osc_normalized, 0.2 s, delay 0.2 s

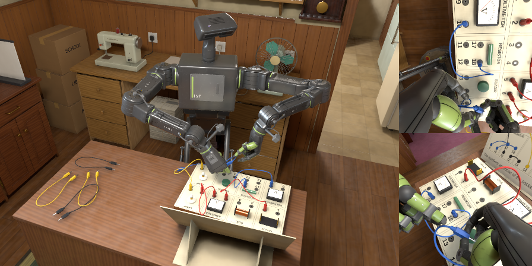R 428 113 900, -54 40 -74, 82 46 -35, 1, tips 18 35 106, 19 56 107, 7 45 63, -10 43 55, -22 42 51. L 418 161 946, 27 -80 -53, 30 -45 84, 12, tips 15 -28 125, 16 -66 125, 6 -43 74, -10 -40 66, -21 -39 60. Base. Camera 1494 65 1827, -81 -6 -58, -8 100 1

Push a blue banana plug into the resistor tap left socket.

[0.000, 0.000, 0.000, 0.000, 0.000, 0.000, 1.00, 0.000, 0.000, 0.000, 0.000, 0.000, 0.000, 0.000, 0.000, 0.000, 0.000, 0.000, 0.000, 0.000, 0.000, 0.000, 0.018, -0.063, -0.042, 0.000, 0.000, 0.000, 0.76, 0.000, 0.000, 0.000, 0.000, 0.000, 0.000, 0.000, 0.000, 0.000, 0.000, 0.000, 0.000, 0.000, 0.000, 0.000, 0.000, 0.000, 0.000]
